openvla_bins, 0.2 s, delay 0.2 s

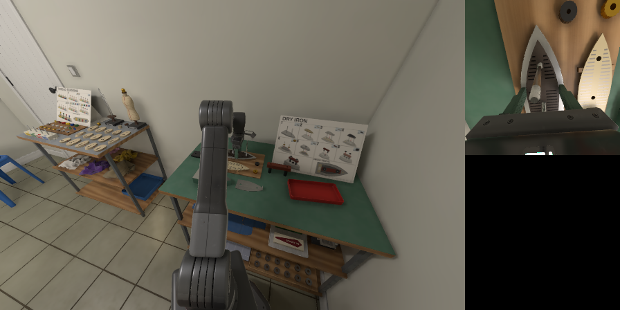R 35 -13 971, 0 80 60, -28 57 -77, 66. Camera 603, 0 -80 -60

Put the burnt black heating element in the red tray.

128 110 114 128 128 128 130
